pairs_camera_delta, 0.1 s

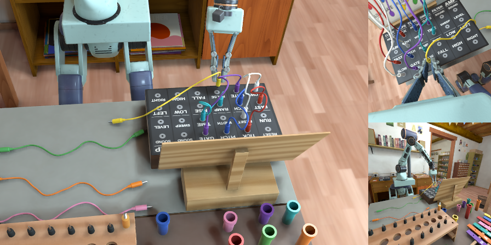R 98 -135 1192, -7 94 32, -100 -7 1, 11. Base. Camera 933, 5 -65 -76

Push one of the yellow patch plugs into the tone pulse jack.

position x=+0 y=+2 z=+1 rotation rx=-1.2 ry=-0.9 rz=-0.1 grip=-11 | base forward=+0 left=+0 turn_left=+0.0
